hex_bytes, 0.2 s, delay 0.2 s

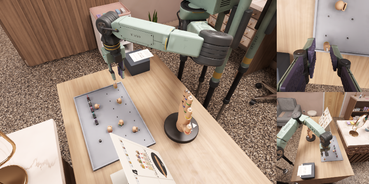R -116 550 613, 1 100 -1, -86 0 -51, 25. Base. Camera 658, -3 74 67, 100 3 0

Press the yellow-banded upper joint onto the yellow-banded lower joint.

7EB8088197FD8127EDC9F800800800
